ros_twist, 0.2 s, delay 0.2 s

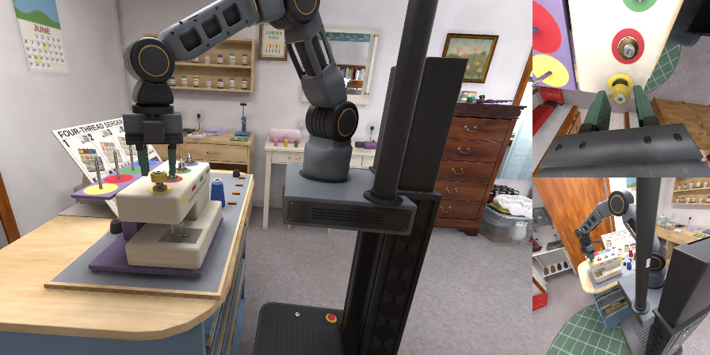R 427 287 250, 0 0 -100, -91 -41 0, 38. Base. Camera 180 744 406, 7 -94 -33, -99 -10 5

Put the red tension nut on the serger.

twist: {linear: {x: 0.052, y: -0.193, z: 0.023}, angular: {x: 0.02, y: 0.03, z: 0.34}}
gripper: {position: 0.044}
cmd_vel: {linear: {x: 0.000, y: 0.000}, angular: {z: 0.00}}
